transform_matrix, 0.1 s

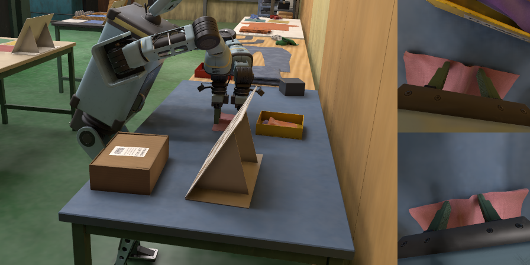R 403 7 14, 0 0 -100, -2 100 0, 56. L 504 9 15, 0 0 -100, 2 -100 0, 56. Base. Camera 646 -1947 662, -15 93 -34, 98 18 3
right matrix: -1.000 -0.021 -0.001 0.403 -0.021 1.000 -0.004 0.007 0.001 -0.004 -1.000 0.014; gripper: 0.056
left matrix: 1.000 0.025 -0.003 0.504 0.025 -1.000 -0.002 0.009 -0.003 0.002 -1.000 0.015; gripper: 0.056
base: 0.000 0.000 0.000

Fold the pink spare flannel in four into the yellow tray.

right matrix: -1.000 -0.021 -0.004 0.403 -0.021 1.000 -0.009 0.006 0.004 -0.009 -1.000 0.012
left matrix: 1.000 0.025 -0.006 0.504 0.025 -1.000 0.000 0.010 -0.006 0.000 -1.000 0.012
